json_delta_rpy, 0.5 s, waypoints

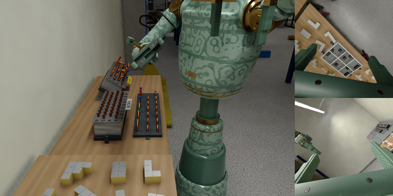R 454 105 535, 53 82 22, 71 -28 -64, 110. L 414 414 636, 0 0 -100, -1 100 0, 110. Base. Camera 848 739 727, -47 -77 -43, -85 53 -2

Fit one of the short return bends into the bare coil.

{"right": {"position": {"x": -0.2, "y": -123.1, "z": -176.7}, "rotation": {"roll": -3.2, "pitch": 51.5, "yaw": -33.5}}, "left": {"position": {"x": 0.0, "y": 0.3, "z": -0.2}}}
